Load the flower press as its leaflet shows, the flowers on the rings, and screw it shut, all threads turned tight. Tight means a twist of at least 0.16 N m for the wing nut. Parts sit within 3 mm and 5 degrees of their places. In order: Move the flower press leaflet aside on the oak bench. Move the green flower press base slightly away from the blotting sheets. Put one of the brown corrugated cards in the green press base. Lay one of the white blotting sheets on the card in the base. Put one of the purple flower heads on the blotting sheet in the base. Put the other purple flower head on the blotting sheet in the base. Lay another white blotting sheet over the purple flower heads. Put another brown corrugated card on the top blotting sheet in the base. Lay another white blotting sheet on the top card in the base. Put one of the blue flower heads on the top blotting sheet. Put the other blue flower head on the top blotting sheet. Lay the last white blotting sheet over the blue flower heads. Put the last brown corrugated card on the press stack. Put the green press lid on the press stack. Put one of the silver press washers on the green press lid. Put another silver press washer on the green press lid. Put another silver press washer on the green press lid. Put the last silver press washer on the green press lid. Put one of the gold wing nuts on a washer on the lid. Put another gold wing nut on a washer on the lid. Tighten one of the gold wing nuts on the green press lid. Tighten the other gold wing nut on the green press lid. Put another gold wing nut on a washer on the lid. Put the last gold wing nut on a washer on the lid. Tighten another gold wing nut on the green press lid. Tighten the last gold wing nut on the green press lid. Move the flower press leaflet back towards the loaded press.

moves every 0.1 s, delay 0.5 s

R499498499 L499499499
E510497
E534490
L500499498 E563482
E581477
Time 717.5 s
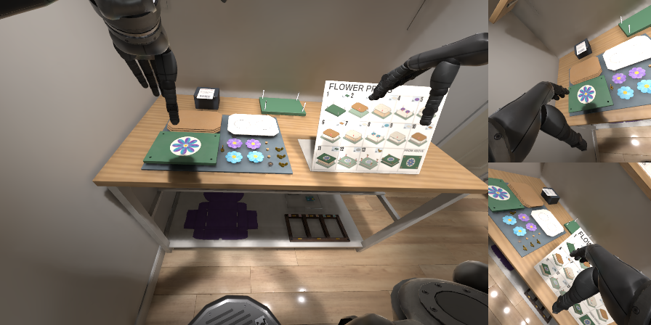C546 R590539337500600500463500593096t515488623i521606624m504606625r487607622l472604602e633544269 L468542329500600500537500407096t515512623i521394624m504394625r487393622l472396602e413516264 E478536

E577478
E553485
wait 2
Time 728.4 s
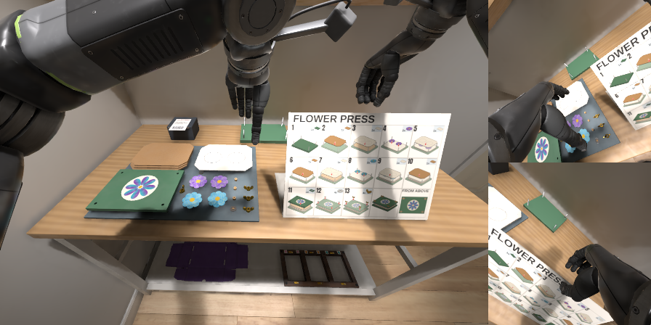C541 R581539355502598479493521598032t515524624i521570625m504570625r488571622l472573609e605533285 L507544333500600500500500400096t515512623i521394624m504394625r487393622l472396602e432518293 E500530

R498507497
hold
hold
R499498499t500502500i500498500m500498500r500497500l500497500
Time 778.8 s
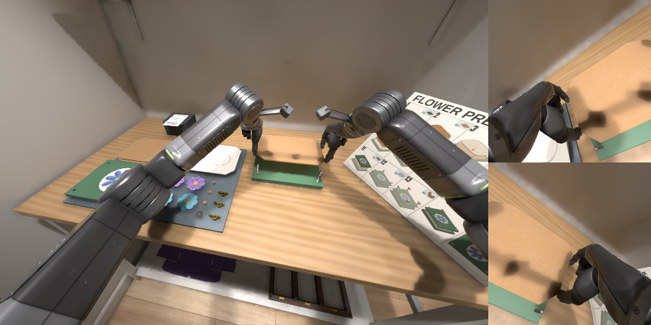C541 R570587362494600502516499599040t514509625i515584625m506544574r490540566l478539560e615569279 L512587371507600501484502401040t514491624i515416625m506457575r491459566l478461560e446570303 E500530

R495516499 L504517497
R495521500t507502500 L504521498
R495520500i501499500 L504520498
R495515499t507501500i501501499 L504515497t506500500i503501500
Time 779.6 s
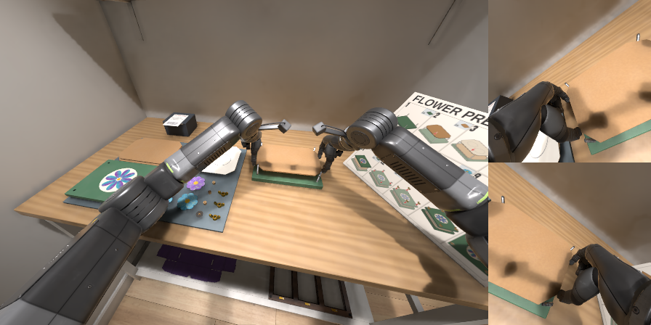C541 R570597360494600502516499599040t514509624i515584626m506544574r490540566l478539560e616574276 L512597370506600500485501401040t514490624i515416626m506457575r491459566l478461560e444576302 E500530

R502498499t504500500 L497499499t502501500i500499500
Rt502500500i499500501
Rt500499500 Lt501502500i499499500
Rt499500500 Li498500500
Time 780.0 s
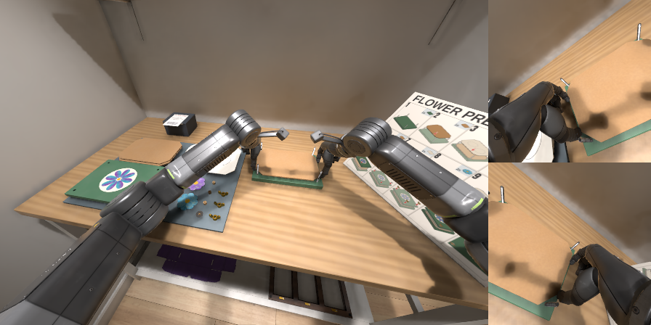C541 R570602360494600502516499599041t515509624i515585625m506544574r490540566l478539560e617576275 L512601369507600500484501401040t515491624i516415625m506457575r491459566l478461560e443579301 E500530

Rt498500500i499500500
Li499500500
Rt498500500 Lt499500500
R498498499t498499500 L497499500t498500500
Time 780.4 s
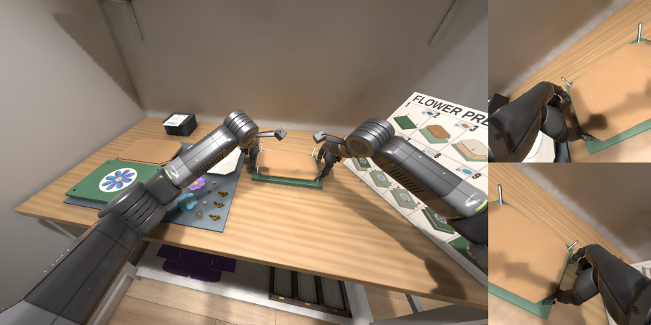C541 R571601360494600502515499599042t520508624i516587625m506544574r490540566l478539560e618576274 L511601369507600500484501401041t517492624i517414626m506457575r491459566l478461560e442579301 E500530

Rt498499500
R498498499 Lt498500500
hold
hold
R499492499 L499492498
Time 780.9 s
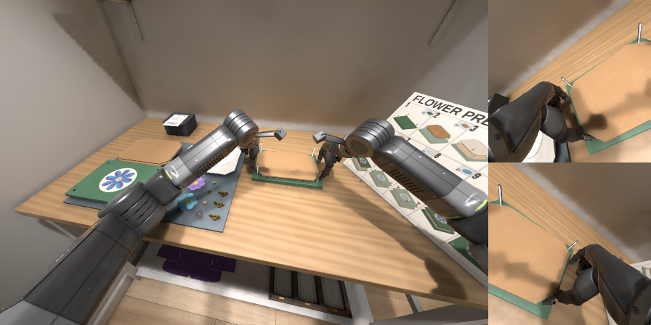C541 R571601360494600502516499599042t517508624i515586626m506544574r490540566l478539560e618576274 L511601369507600500484501401043t518493624i515414625m506457575r491459566l478461560e442579301 E500530

R498484499 L498484499
R496471499 L496471499500500500500
R491464499t499502500i500499500e493484512 L490464500t500498500i500502500
R478464501500501500500t500503500i501498500r500500499e486484519 L477464502500499500500t500496500i500504500m500500499r500500499l501500499
R463472503500502500500t500505500i500497500m500500497r500500497l501500498e477487525 L461472504500498500500t500498500i500501500m500500499r499500500l501500500e477485501
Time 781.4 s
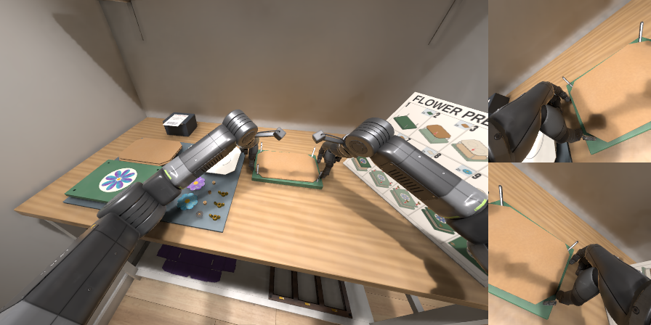C541 R571601360494600502516499599043t515507624i515586626m506544574r490540566l478539560e617576275 L510601370507600500484501401043t515493624i515414625m506457575r491459566l478461560e442579301 E500530

R451484505500503500500t500501500i500501500m500500501r501500500l501500500 L449484505500497500500t500496500i500503500r499500499l500500499e467493498
R445492506500503500500t500499500i500499500m500500501r500500501 L442492506t500501500i500499500m500500501r500500501l500500501
R443498505500503500500l500500501 L441498506499498500500t500501500
R444498505500503500500i500499500 L442499506499498500500
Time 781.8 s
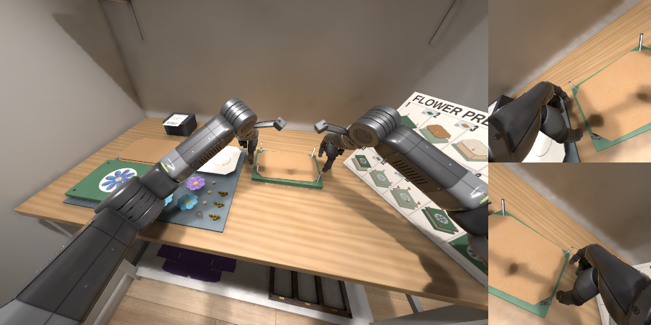C541 R570592360493600502516499599042t515508624i515586626m506544574r490540566l478539560e616572277 L509592370507600500484501401043t515493624i515414626m506457575r491459566l478461560e442575302 E500530

R445498505501503500500 L442498506500497500500
R444499505501503500500 L441499506500497500500l500500499
R444499505500503500500e454492519 L441499506500497500500r500500499
R443499505500503500500 L441499506500498500500
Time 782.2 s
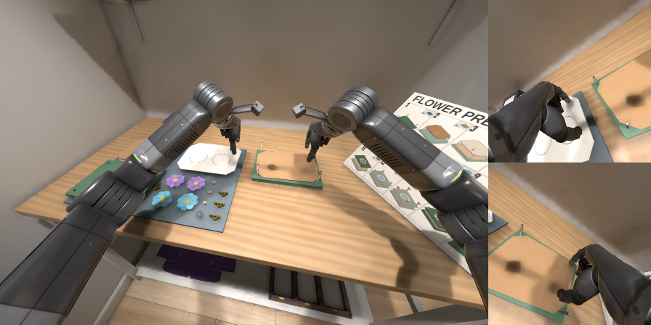C541 R553585362493600502519499598039t515510624i515585626m506543574r490540566l479539559e606568288 L491585372507600501487502401038t515489624i515417626m506457574r490460566l479461559e430572301 E500530

R444498505501503500500 L441498506501498500500
R446500504501503500500 L443500506500498500500
R453506504 L450506505500497500500e479499489
R464513503500502500500 L462512503
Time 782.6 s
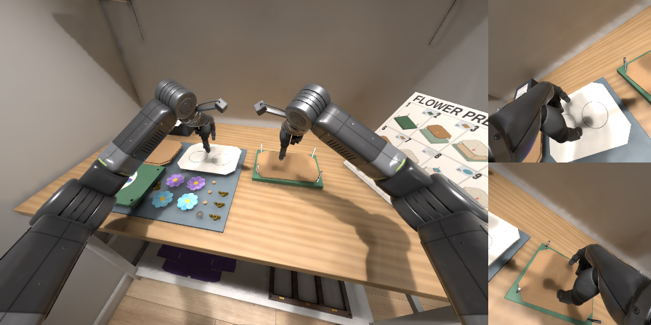C541 R531585364493600503523499597039t515509624i515584626m506544574r490540566l479539559e589568297 L469585375507600500490501400040t515491624i515416626m506457575r490460567l479461560e417573297 E500530

R479516502 L478516502
R492515500 L492514500
R500510499 L500509499
L501504499
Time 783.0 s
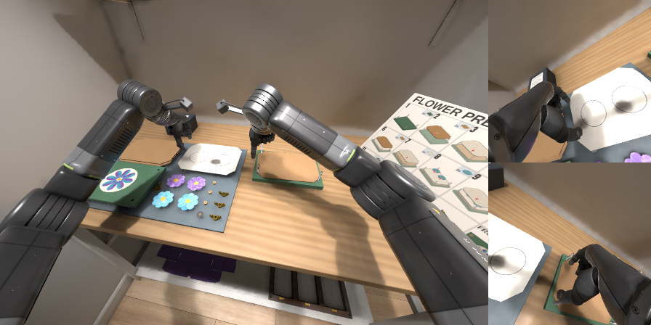C541 R509585367494600503527499596039t515509624i515584626m506544574r490540566l479539559e570565303 L445585378507600501493501400040t515491624i515416626m506457575r490460566l479461559e407573292 E500530

R501499499
hold
hold
hold
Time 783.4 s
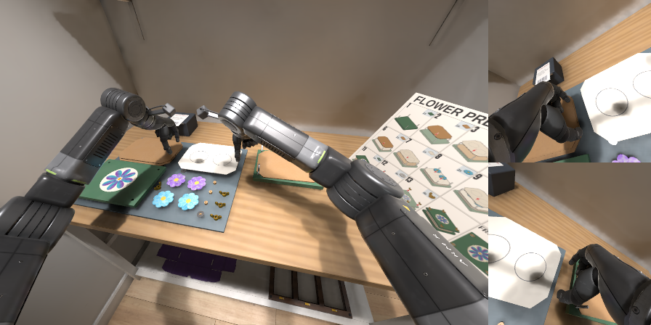C541 R499591368494600503529499596039t515509624i515584626m506544574r490540566l479539559e561566303 L435591379508600501495501400040t515491624i515416626m506457575r490460566l479461559e402575288 E500530

hold
hold
R502499499 L502498499
R503499499 L503498499
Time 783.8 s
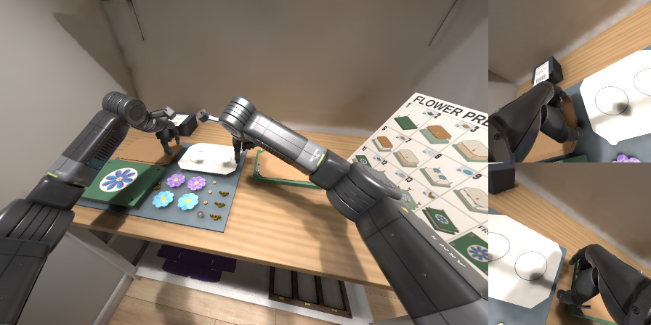C541 R499592368494600503529499596039t515509624i515584626m506544574r490540566l479539559e561567303 L435592379507600501495501400040t515491624i515416626m506457575r490460566l479461559e402576288 E500530

L503498499
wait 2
R501500500500498500500t500498500i500502500 L502500500500501500500t500502500i500498500
R501503501500497500500t500492500i500508500 L504502501500504500500t500507500i500492500
R502506502500495500500t500487500i500513500 L506506503500507500500t500513500i500487500
R501508503500493500500t500484500i500516499e506502499 L506507504500508500500t500516500i500485499
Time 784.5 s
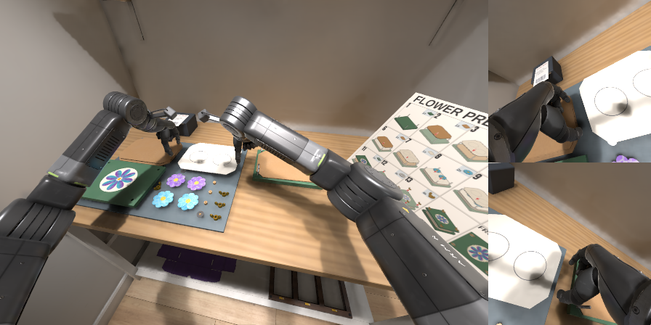C541 R500592368494600503529499596039t515509624i515584626m506544574r490540566l479539559e561567303 L435592379507600501495501400040t515491624i515416626m506457575r490460566l479461559e402576288 E500530

R501506503501493501500t500486499i500513498 L506506503501507500500t500514499i500487498
R502504502501495501500 L505504502501506501500
R501502500
R501500499500499500500 L502500500500501500500
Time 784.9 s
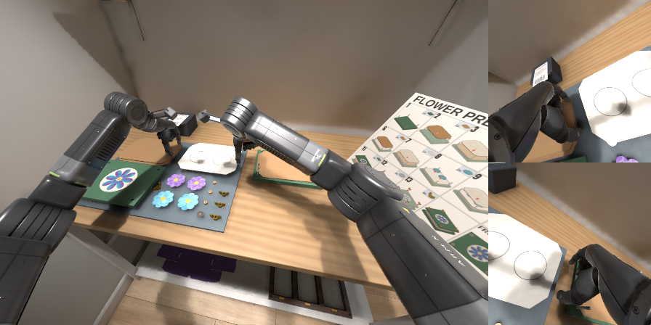C541 R500593368494600503527499596044t515507624i515587626m506544574r490540566l479539559e562568303 L436593379507600501493501400044t515493624i515412626m506457575r490460566l479461559e402576288 E500530

Lt500501500
hold
hold
hold
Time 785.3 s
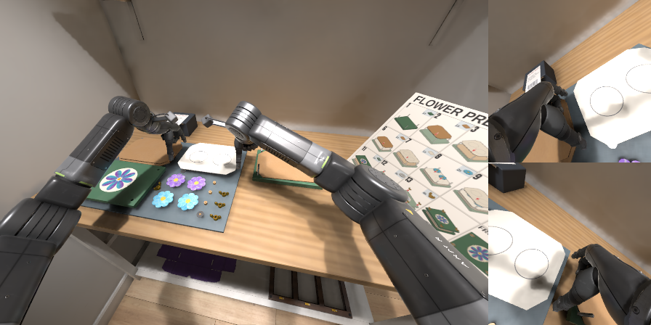C541 R500596370493600503519498598070t515489623i515605624m506544574r490540566l479539559e564569303 L438595381507600500483502401071t515511623i515395624m506457575r490460566l479461559e404577289 E500530

hold
hold
hold
hold
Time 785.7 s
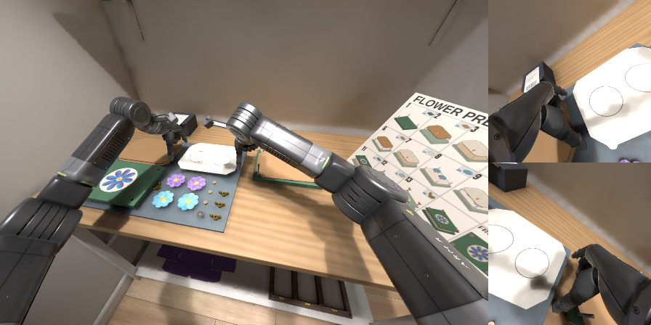C541 R500596370493600503518499598071t515488623i515605624m506544574r490540566l479539559e564569303 L438596381507600500482501402072t515512623i515394624m506457575r490460566l479461559e404577289 E500530

hold
R498503500499500500500 L504503499499500500500
R495508501 L506507499
R495511501 L506511499
R498510500 L504509498
R498506499 L505506498
R495503499 L507502497500500501500
R493500498 L505500495
R494499496500499500500 L500499493
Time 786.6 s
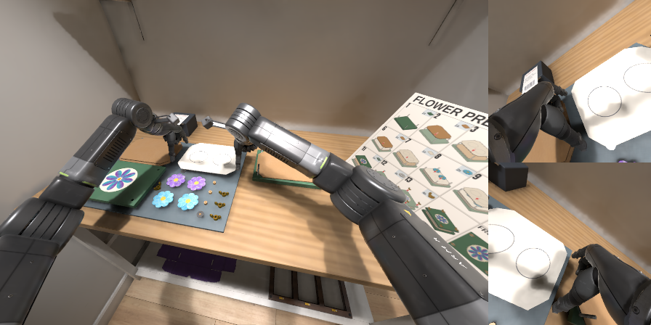C541 R499598370493600502518500598071t515488623i515605624m506544574r490540566l479539559e563569303 L439597381507600499482500402072t515512623i515394624m506457575r490460566l479461559e405577289 E500530

R498498495 L496498494500499500500
R502496495t500508502i500497501 L494496496t500496501i500503501
R506491496500501500500t500514502i500492502 L494490497500499500500t500490502i500508502
R508485496500502500500t500516501i500488501 L494485497500498500500t500486501i500511501
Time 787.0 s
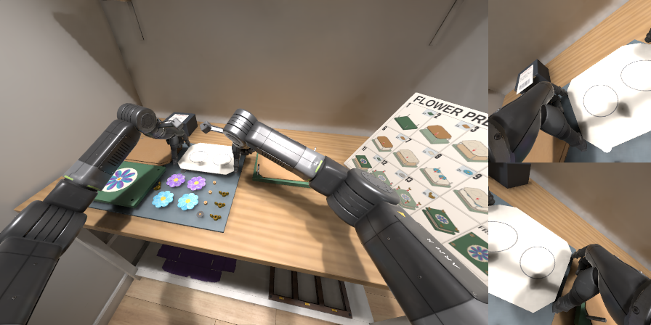C541 R497601370493600502518500598071t515488623i515605624m506544574r490540566l479539559e561571303 L441601381507600499482500402072t515512623i515394624m506457575r490460566l479461559e405579289 E500530

R508484494500505500500t500511500i500490500 L493484496501495500500t500488501i500512501
R507488492501508500500t500508500i500494499 L493488495501492500500i500511500
R506493492501508500500i500493500 L493492494501492500500i500505500
R504495494501506500500t500506500i500498500m500500499r500500499l500500499 L496495495500494500500t500498498i500504500
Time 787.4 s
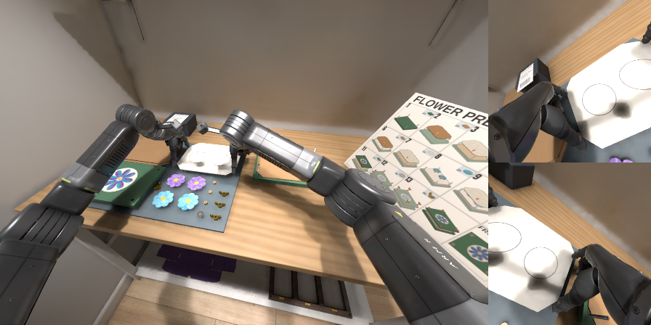C541 R496601369493600502517500599069t515490623i515604624m506544574r490540566l479539559e561571303 L440601379507600499483500401071t515511623i515395624m506457575r490460566l479461559e403580288 E500530

R504497496t500500499m501500500r501500500l501500500 L498497497t500503499i500501500
R502497498t500498500m500500501r500500501l500500501 L500498499500499500500t500499500i500506500m500500498r500500499l500500499
Rt500502500i500496500m500500499r500500499l500500499 Lt500499500i500501500m500500499r500500501l500500501
Rt499500500i500499500m499500500r499500500l500500501 Lt500496500i500501500r500500501l500500501
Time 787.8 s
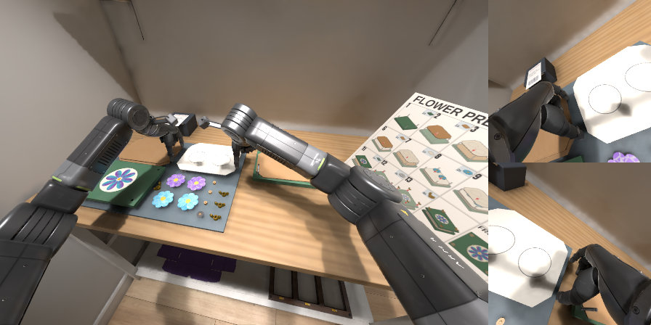C541 R498596367494600502523499597045t515507625i515590626m506544574r490540566l479539559e562569303 L436596378507600500489501401047t515496626i515410626m506457575r490460566l479461559e401578287 E500530

Rt500501500l501500500 Lm500500501
R501499499500501500500t500504500i500497500m500500499r500500499l500500499 Lt500497500
Rt501500500i500500499m501500500r501500500l501500500 Li500504500m500500499r500500499l501500499
Rt500503500i500497500m500500499r500500499l500500499 Lt500499500i500500499m500500501l501500500
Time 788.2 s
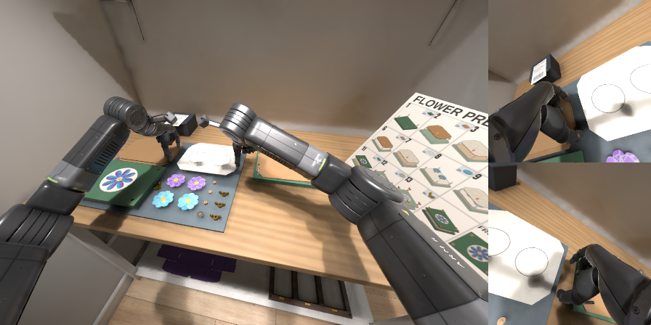C541 R499595366494600504528498596042t515509624i515588626m507544574r490540566l479539559e563569303 L435595377507600501495501400046t515496625i515415626m506456574r490460566l479461559e401578286 E500530

R501501499t500497500i500499500m500500501r500500501l500500501 L501500499t500498500i500502500m500500499
R501505500i500499500 L502504500t500499500i500498500m500500501
R502510501i500501500 L502509501
R502514501i500501500 L503513502
R502514500 L502514501
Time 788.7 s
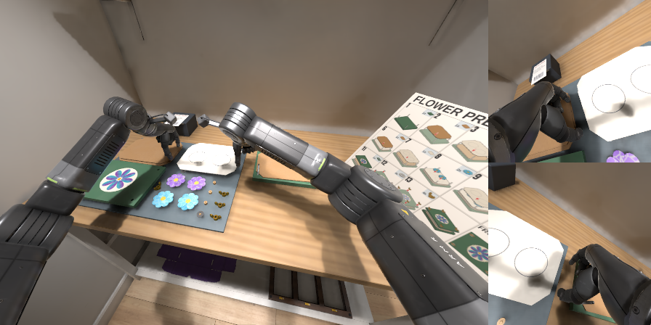C541 R499595366494600503529499596037t515512625i515584625m506544573r490540565l479539559e562569303 L435595377507600501495501400040t515492625i515417626m506457574r490460566l479461560e401578286 E500530

R501512499e502504499 L502511500
R501507499 L501507499
L501503499
hold
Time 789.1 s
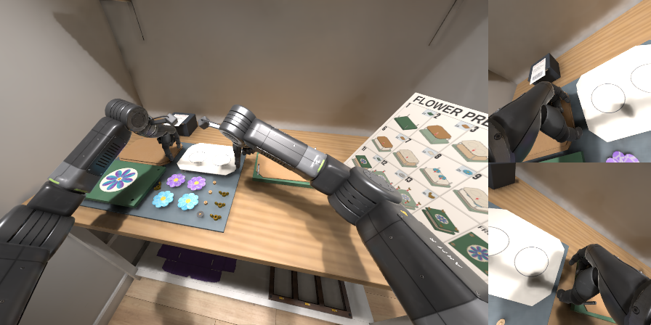C541 R499597366494600503529498596039t515510625i515584625m506544574r490540566l478539560e562570303 L435597377507600501495501400039t515491625i515416625m506457574r490460566l479461560e401579286 E500530

R501499499
hold
hold
R498499499 L504498498
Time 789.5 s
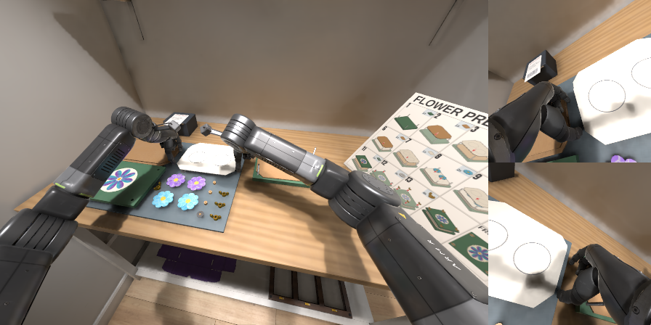C541 R500602366494600503529498596039t515509625i515584625m506544574r490540566l479539560e563572302 L436602378507600501495501400040t515491625i515416625m506457575r490460566l479461560e401581285 E500530

R495499500 L507498498
R492499500 L509499498
R493498501 L508499498
L506499498
R498498499 L504498498
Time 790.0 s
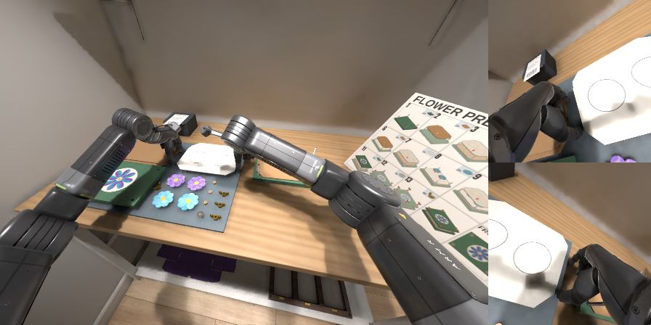C541 R500602367494600503529499596039t515509625i515584625m506544574r490540566l479539560e563572302 L436602378507600501495501400040t515491625i515416625m506457575r490460566l479461560e401582285 E500530

R499497499498500501500t505499500 L503497499498500500500t505501500
R499495499495500502500t506499500 L503495499495500501500t506501500
R499493498493500502500t507499500 L502493499493500501500
R499492497492500502500 L503492497492500501500t507501500
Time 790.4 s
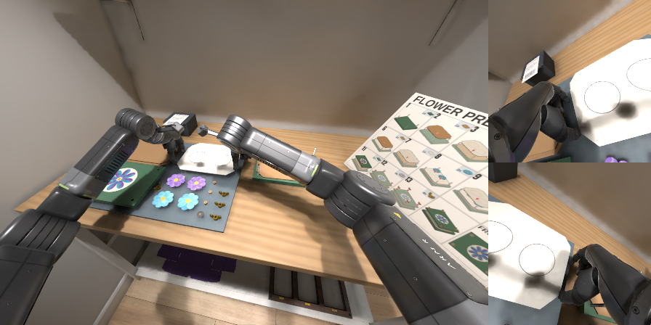C541 R497602367494600503529499596039t512510624i515584625m506544574r490540566l479539560e561572303 L438602377507600501495501400039t512490624i515416625m506457575r490460566l479461560e402582286 E500530

R498493497493497502500t508499500 L504493496493503501500t508501500
R497494497495493502500 L505494495495507501500t509501500
R496496497498492502500t509500501 L505496496497508500500
R496497497499492502500t510500501 L505497496498508499500t510500501
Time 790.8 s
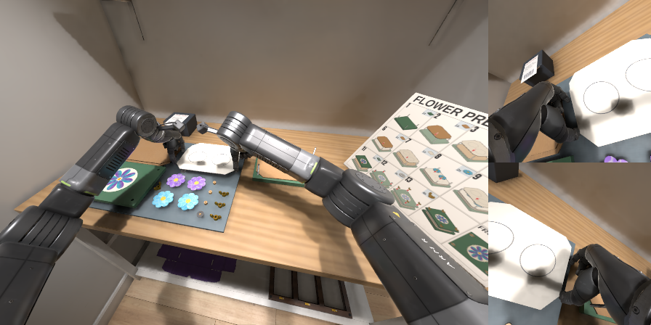C541 R497602367493600499529503596039t511509624i515584625m506544574r490540566l479539560e560571303 L438602377506600497494497400039t511490624i515416625m506457575r490460566l479461560e403581287 E500530

L505498497t510500501
R497497498t510500500 L505497498
R497492498502500500500t510501500 L505492498501501499500t509499500
R497485497504500500500 L505485498504501499500e497494500
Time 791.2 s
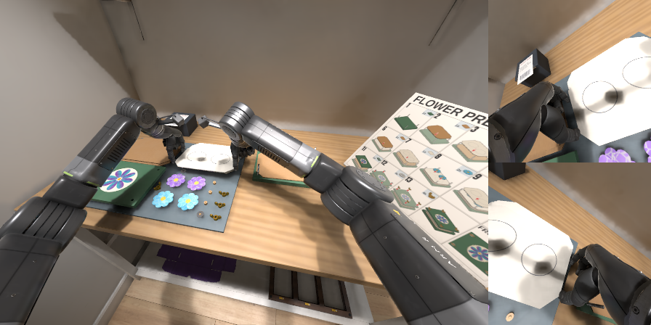C541 R496600366491599490523512597040t512509624i515584625m506544574r490540566l479539560e558569303 L438600376504599488488489401040t512491624i515416625m506457575r490460566l479461560e405577290 E500530

R498474497507500499500 L506473497507500498500t510499500i502500500
R501466496509500499500t510501500 L509466497509500498500
R515467497508500499500i501500500 L523468497508500498500
R531476498506500499500i502499500e529493499 L540476498506500498500
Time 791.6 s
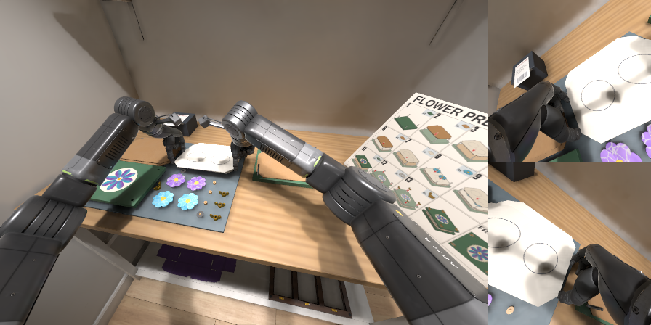C541 R496599366491599489517512598040t513509624i514584625m506544574r490540566l479539560e559570303 L438599375504599487483487402040t514491624i514416625m506457575r490460566l479461560e406577290 E500530

R546486499503500500500t510501500e540498496 L555486498
R552494499t511501500e544503492 L561493499i502500501
R553497499e543505489 L562496498501500500500t510499500
R553498499 L562498498
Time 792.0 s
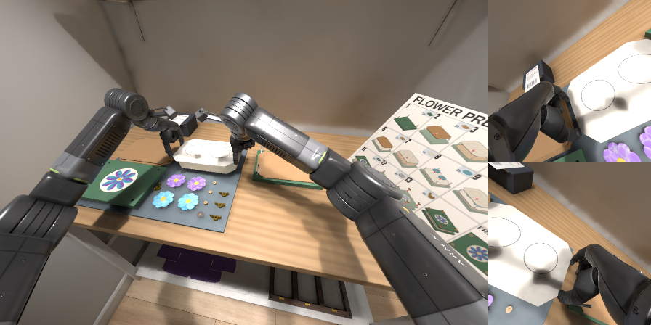C541 R497590365493600498517503598040t514509624i514585625m506544574r490540566l479539560e561567303 L439590375506600496483497402040t514491624i515416625m506457575r490460566l479461560e403574289 E500530

R553498499 L562498497t506499500
R553498499 L562498498500500499500t502496500i500504500m500500498r500500499l500500498
R553499499 L563498498t501496500m500500497r500500497
R553498499501499501500 L562499498m500500497l500500497
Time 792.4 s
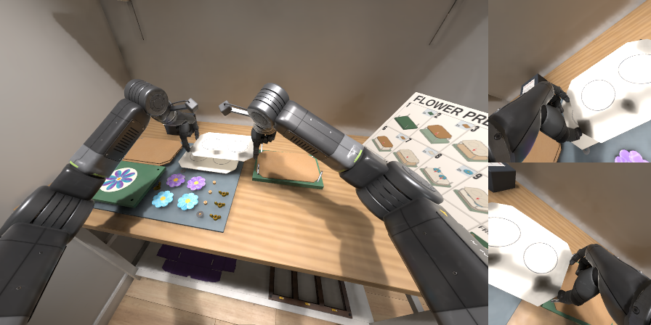C541 R513585365494600502518499598040t514509624i515584625m506544574r490540566l479539560e575565302 L455585375507600499483500401040t514491624i515415625m506457575r490460566l479461560e410573293 E500530

R553499499e535501479 L561498497m500500497r500500497e543490509
R553499499i501500501e532499479 L561498497i502503500m500500497r500499498l500499498e544489507
R548498500500500500500t508502501e526498481 L555498497t504500501e542489505
R539498500 L547499497i502502500m501500500
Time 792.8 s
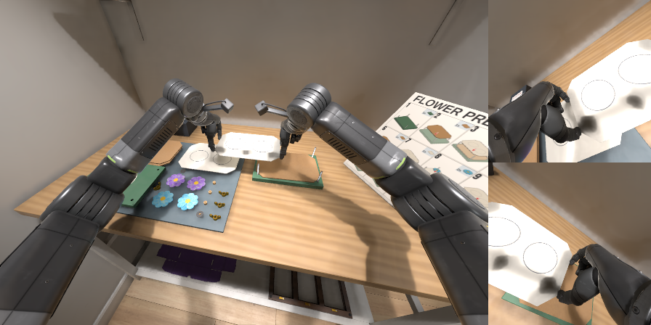C541 R537585366494600502517499598040t516509624i515584625m506544574r490540566l479539560e592567296 L479585376506600500483501401038t512489624i514416626m506456574r490460565l479461559e422572299 E500530

R527498500 L535498498m500500501r500500501l500501501
R517499499t507503500 L525498498m500500502
R506499499 L514498497t505501500i502501500r499500502l500500502
R500498499t507503499i501501499
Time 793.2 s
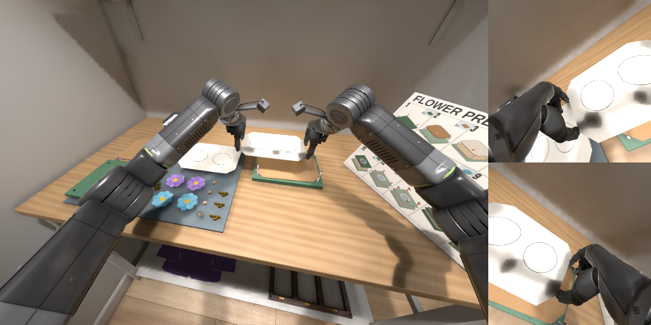C541 R559585366493600502517499599040t516508624i515584626m506544574r490540566l479539560e606568287 L501585376506600500484501401037t511488624i513416626m506456570r490459562l479460556e438569303 E500530

L504498497m500500501
hold
Rt506502500i501500500 Lm500500501r500501501
hold
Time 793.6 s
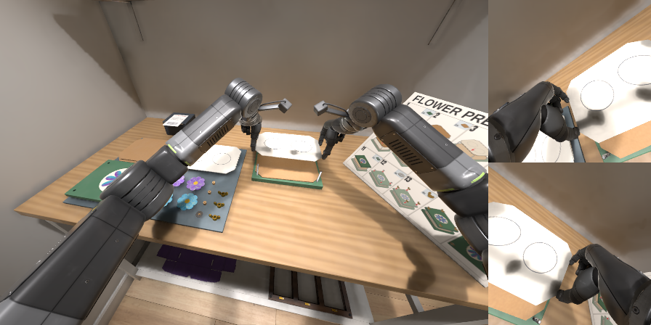C541 R570585366493600502517499599040t516509625i515584626m506544574r490540566l479539560e612568282 L512585376506600500484501401038t511489625i513416625m506457570r491459562l479461556e449566303 E500530

Ll501501501
R495500496t506501500i501499500 L503500494500500499500
R495503491 L502502489
R494506486t506501500 L502506484
R494508483501499501500 L501508480501500500500
R494509485 L501509481
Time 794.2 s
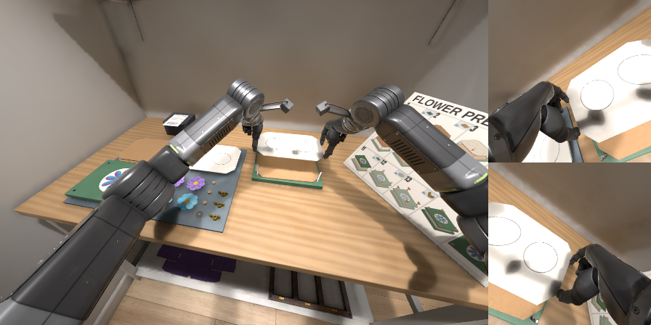C541 R571585366493600502517499599039t516510624i515585625m506544574r490540566l479539560e613568282 L513585376506600500484501401038t511489624i513416625m506457572r490460564l478460558e450566303 E500530

R495509490t506501500i501499501 L502508487
R495507496 L503507494
R495506499 L503506497
R495507499 L503507498
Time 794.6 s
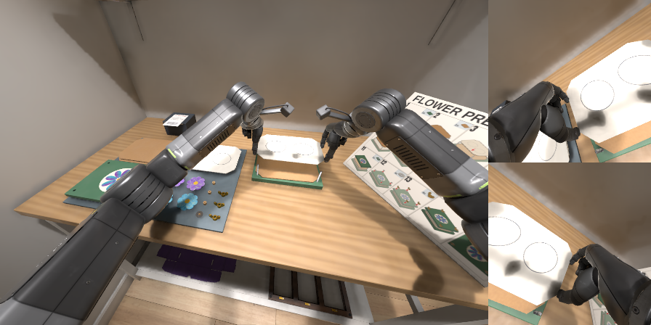C541 R571587363494600502517499599039t515510624i515585625m506544574r490540566l479539560e614569280 L513587373507600500485501401038t511489624i514416625m506457572r490460565l479461559e448568303 E500530

R495511499500499500500i500499500 L503509498
R496515499 L503515498
R496520499i501499500 L503520498
R496520499 L503520498
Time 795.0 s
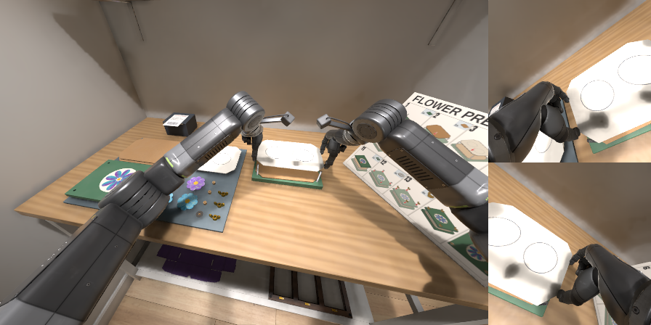C541 R570591360493600503516498599040t515509624i515584626m506544574r490540566l479539560e617571277 L513591369506600501485502401038t511489624i514416625m506457572r490460565l479461559e445572303 E500530

R496515499 L502515498
R497508499t506499501i502502500 L501509498m500500501
R500503498 L498503498t504502500i501500500r500500501
R503500498t505499500i502502500 L496500498t504503500i501498500m500500502l500500501
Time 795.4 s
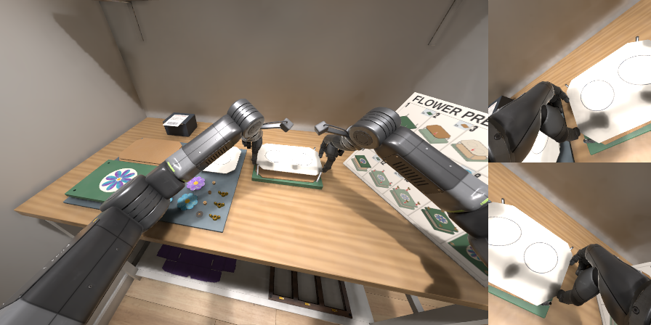C541 R570596360493600503516498599040t515509624i514584626m506544574r490540566l479539560e617573276 L513596369506600501485502401038t511489624i514416625m506457572r490460565l479461559e445575302 E500530

R504499498t504499500i501502500 L494500499r500500501
Ri500501500 Lt503503500
R501499499t501499500i499500500
Rt497500500 Lt500501500
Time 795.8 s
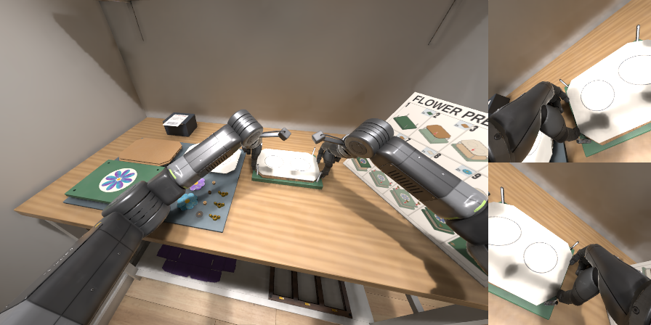C541 R570601360493600503515498599041t516508625i515585626m506544574r490540566l479539560e617576275 L513601369506600501485502401038t511489624i514416625m506457573r490460565l479461559e444579301 E500530

Rt495500500
hold
Lt500499500
hold
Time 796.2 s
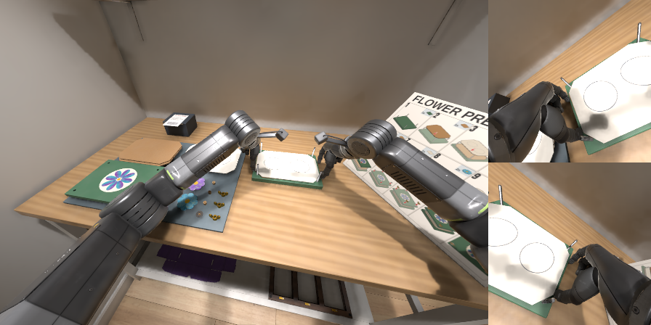C541 R572602360493600503515498599043t520507625i516587626m506544574r490540566l479539560e618576273 L511601369507600501484502401043t515493624i515414625m506457574r490460566l479461559e443579301 E500530

R498499499 L497499499
hold
L497499499
R498498499 L498499499
hold
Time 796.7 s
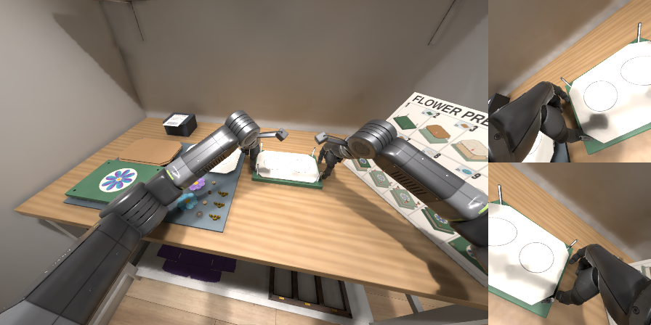C541 R572602360493600503515498599043t515507625i515586626m506544574r490540566l479539560e618576273 L511601369506600501485502401043t515493624i515414625m506457574r490460566l479461559e443579301 E500530

hold
R499491499 L499492499e500493502
R499483499 L499483499
R496470498500499500500e497486508 L496470499
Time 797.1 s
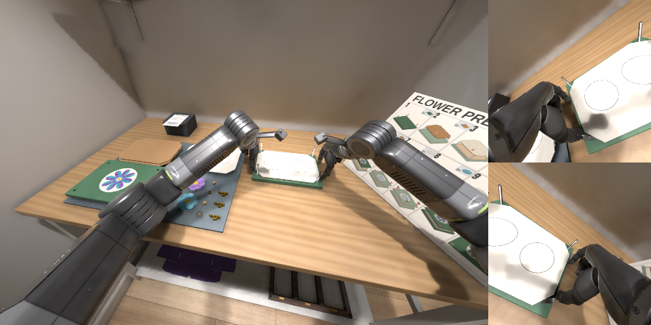C541 R572602360493600503515498599043t515507625i515586626m506544574r490540566l479539560e618576274 L511601369506600501485502401043t515493624i515414625m506457574r490460566l479461559e443580301 E500530

R489463497500497500500e495483511 L491464497500501500500t500501500i500499500
R474464496500493499500 L479465495500503500500
R459472494500488499500 L466473493500504500500
R446484493500484499500 L455484492500505501500
R441492492500483499500 L451493490500506501500
